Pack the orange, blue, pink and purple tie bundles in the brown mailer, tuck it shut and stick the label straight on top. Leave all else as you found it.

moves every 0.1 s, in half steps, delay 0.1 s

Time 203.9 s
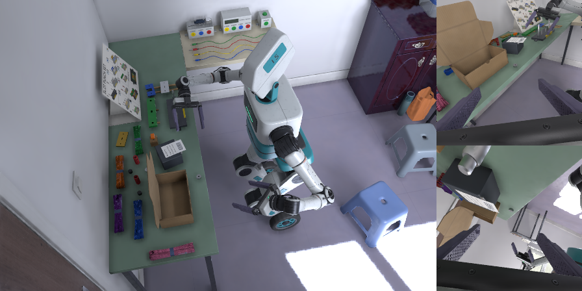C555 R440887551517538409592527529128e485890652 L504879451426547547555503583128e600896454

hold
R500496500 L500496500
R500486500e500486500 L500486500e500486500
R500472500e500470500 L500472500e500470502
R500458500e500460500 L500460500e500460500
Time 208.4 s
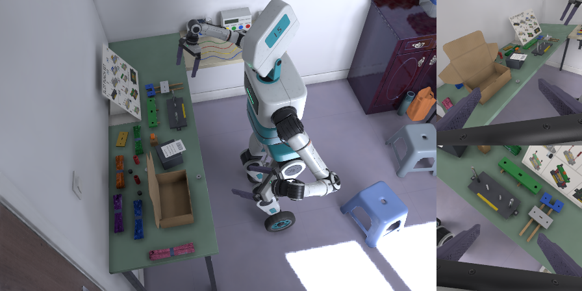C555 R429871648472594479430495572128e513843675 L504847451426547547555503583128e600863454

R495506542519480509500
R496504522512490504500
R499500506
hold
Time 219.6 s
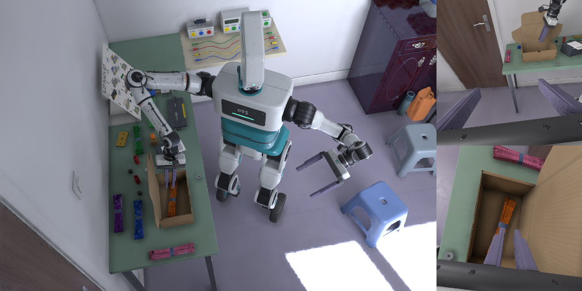C555 R419886465486594468404479482020e391784539 L570847445416547472470503595128e627863521

hold
R502528511497508493534e500504498
R502558523494516489500e499508494
R503576529490518486500e492524497
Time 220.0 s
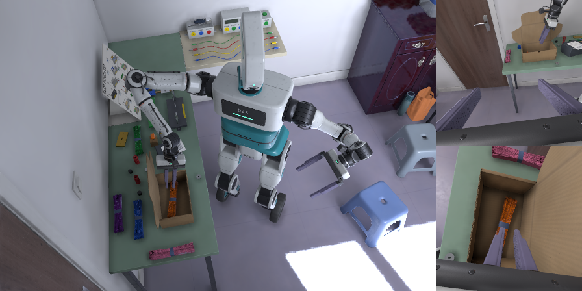C555 R420892467488593466402483488020e391785539 L570847445416547472470503595128e627863521

R504578525490518486500e491532492
R502576514494514489500e495536481
R498568498497508493500e504524460
R496558487499504496500e525500431
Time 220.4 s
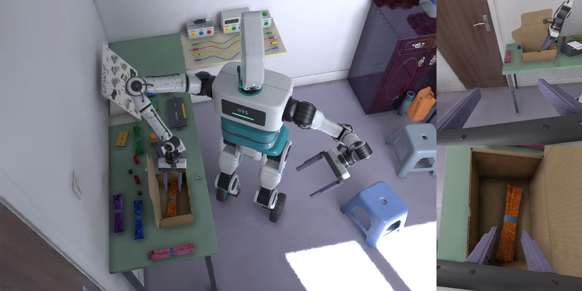C555 R420909470492592463400491499054e391792534 L570847445416547472470503595128e627863521

R497546483e542480414
R498526489e534484441
Re513492480
hold
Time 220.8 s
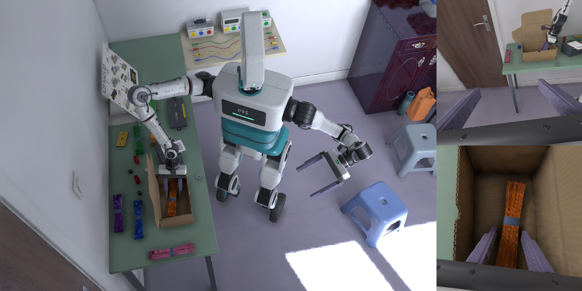C555 R419915468492592463400491499054e397789522 L570847445416547472470503595128e627863521

hold
R502500500500500500466
hold
hold
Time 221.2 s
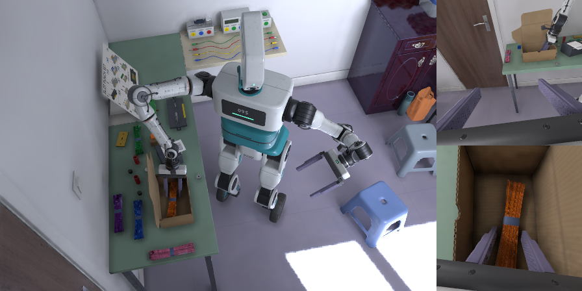C555 R420915468492592462400491500054e397789522 L570847445416547472470503595128e627863521

hold
hold
hold
R500500500
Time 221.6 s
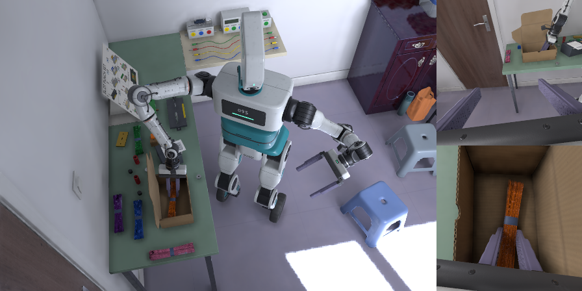C555 R420915468492592462400491500027e397789522 L570847445416547472470503595128e627863521

R496494499
R494486497500498502500e499490508
R491484492499490506500e496494512
R485488490498484510500e496500510
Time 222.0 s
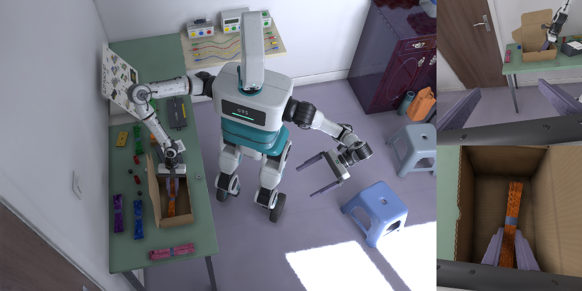C555 R419913468492592462400490498025e397787523 L570847445416547472470503595128e627863521

R482494487498482514500e492506511
R480500487498482514500e493512507
R484508489500486510500e499510496
R491512492499490506500e504506488
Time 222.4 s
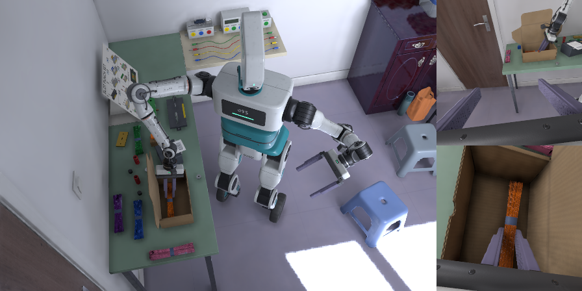C555 R415912465489591460403481485025e396788524 L570847445416547472470503595128e627863521

Re503504492
R500502500
hold
hold
R500500500502500500515
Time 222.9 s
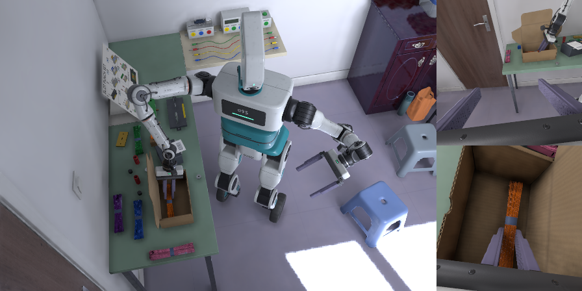C555 R414913465488591459404479482025e396789523 L570847445416547472470503595128e627863521

hold
hold
hold
hold
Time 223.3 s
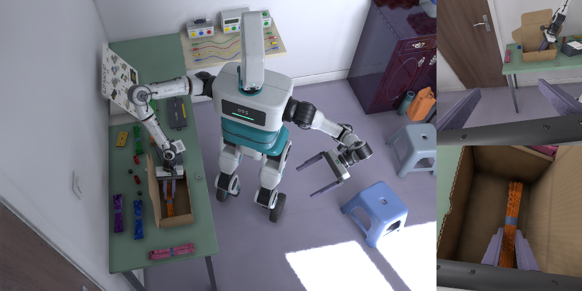C555 R414913465488591460404479482030e397788522 L570847445416547472470503595128e627863521

hold
R500496500
R504476501e490492523
R510452502e485482540
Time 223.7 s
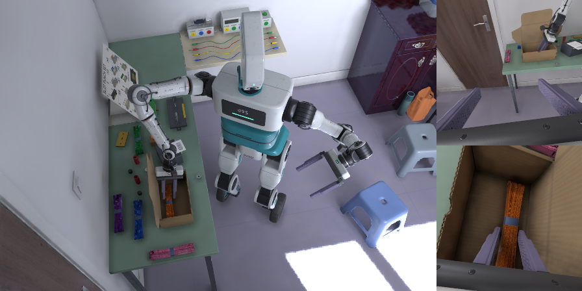C555 R414913464488591460404479482040e397788522 L570847445416547472470503595128e627863521

R514434502e494464539
R514424502e502454539
R516416503e505450543
R518410503498502502500e502458549
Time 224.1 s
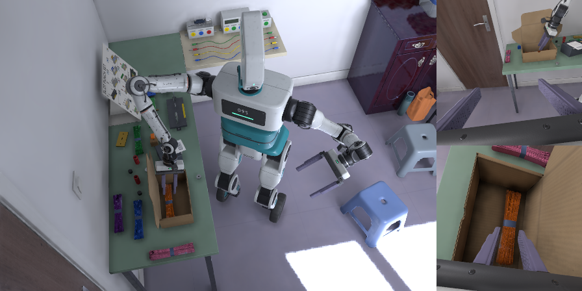C555 R417897465488591460404479482040e395779534 L570847445416547472470503595128e627863521

R518396501496506510500e505462545
R516384503495510517500e510462538
R515378505496514524500e517462523
R511378510498516526500e521464509
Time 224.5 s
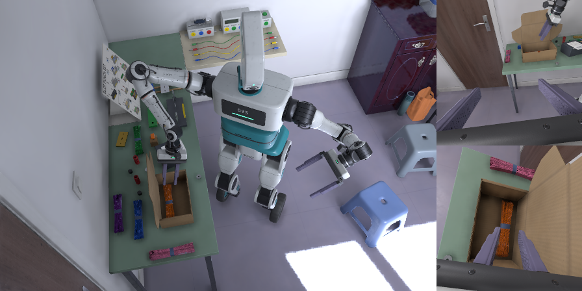C555 R421873466478588458405470488040e397770542 L570847445416547472470503595128e627863521

R496380522499516528500e514472514
R478382535501514529500e511472530
R456390548502510527500e509476556
R439400553502508525500e499490579
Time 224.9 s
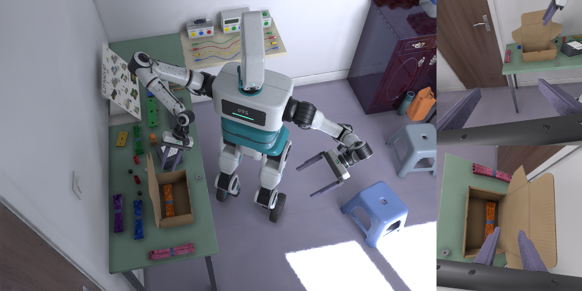C555 R420850471458582460412453497040e399765546 L570847445416547472470503595128e627863521

R422416558501506520500
R409430562499506518500
R399446563495508515500
R395462560492510511500
